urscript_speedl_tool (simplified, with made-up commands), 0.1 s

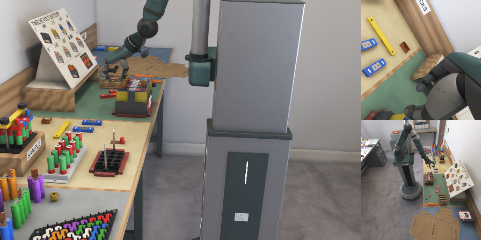R -229 449 1511, -5 97 24, -100 -3 -9, 16, tips 15 25 124, 15 68 125, 6 44 74. Base. Camera 1431, 1 37 93, 100 -4 0

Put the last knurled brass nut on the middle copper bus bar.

speedl(in_tool([0.187, 0.158, 0.015, -0.27, -0.36, -0.82]), a=5)
rq_move(211)
set_thumb([0.000, 0.000, 0.000])
set_index([0.000, 0.000, 0.000])
set_middle([0.000, 0.000, 0.000])
set_base([0.000, 0.000, 0.00])
